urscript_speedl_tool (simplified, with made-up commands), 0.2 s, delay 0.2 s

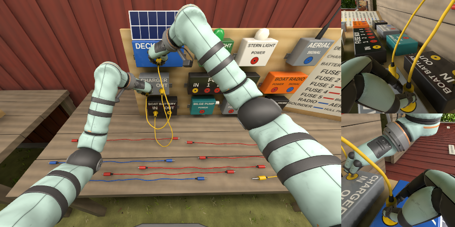R -46 191 494, 1 71 71, -100 3 -1, 2, tips 17 30 104, 13 51 105, 6 38 53. L -111 332 493, -3 73 68, -100 -4 0, 2, tips 21 -28 104, 13 -48 105, 6 -38 52. Base. Head 0 36. Camera 563, 0 69 72, 100 0 0

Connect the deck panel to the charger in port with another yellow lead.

right: speedl(in_tool([0.000, -0.002, 0.000, -0.25, 0.04, 0.25]), a=5)
right: rq_move(253)
right: set_thumb([0.000, 0.000, 0.000])
right: set_index([0.000, 0.000, 0.000])
right: set_middle([0.000, 0.000, 0.000])
left: speedl(in_tool([0.000, 0.002, 0.000, 0.25, -0.01, -0.23]), a=5)
left: rq_move(255)
left: set_thumb([0.000, 0.000, 0.000])
left: set_index([0.000, 0.009, -0.004])
left: set_middle([0.000, 0.000, 0.000])
set_base([0.000, 0.000, 0.00])
set_head([0.00, 0.00])
